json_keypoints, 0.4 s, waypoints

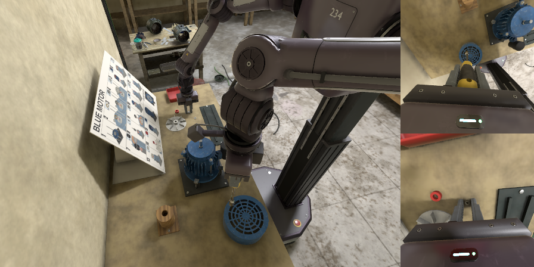R 446 -407 13, 0 0 -100, -100 1 0, 17. L 448 246 386, -1 -1 -100, -42 -91 1, 32. Base. Camera 577 473 821, -14 -65 -75, -97 25 -3
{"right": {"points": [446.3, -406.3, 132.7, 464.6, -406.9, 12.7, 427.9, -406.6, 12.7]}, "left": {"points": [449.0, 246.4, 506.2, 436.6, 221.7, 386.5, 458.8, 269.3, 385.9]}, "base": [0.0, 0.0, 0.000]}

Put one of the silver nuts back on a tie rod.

{"right": {"points": [445.7, -406.2, 136.2, 456.0, -406.8, 16.2, 435.7, -406.6, 16.2]}, "left": {"points": [448.7, 246.3, 506.5, 443.3, 236.8, 386.5, 451.7, 255.0, 386.4]}, "base": [0.5, 0.2, 0.000]}
